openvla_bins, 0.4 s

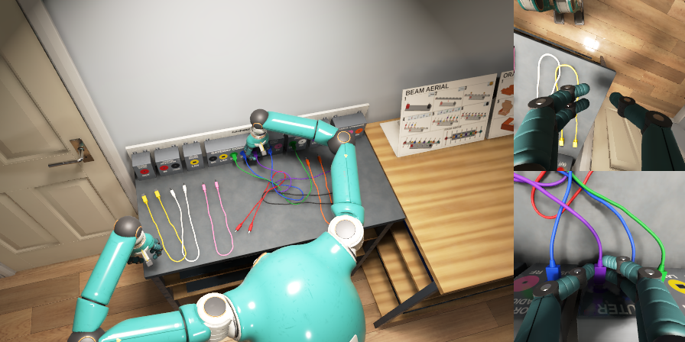R -4 -65 1587, -6 52 85, -94 27 -23, 8, tips 0 -13 144, 12 11 145, -12 13 146. L -360 281 1272, -2 52 86, -85 44 -28, 27, tips 0 23 146, 12 -21 147, -12 -21 147. Base. Camera 1384, 2 -53 -85

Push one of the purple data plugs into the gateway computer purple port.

129 122 131 128 128 128 0 128 130 127 128 127 128 128 127 128 128 128 128 128 128 128 54 128 128 128 128 128 128 128 128 128 128 128 128
